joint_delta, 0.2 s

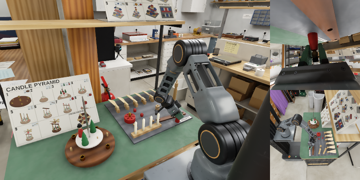R joints 13 47 106 -53 54 147, 433 -210 57, -30 -60 -74, 89 -45 0, 22. Torso joints 586. Base. Camera -103 389 622, 78 -42 -47, -47 -88 2

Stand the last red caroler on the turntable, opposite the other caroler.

R499487503506506492495 B500500500
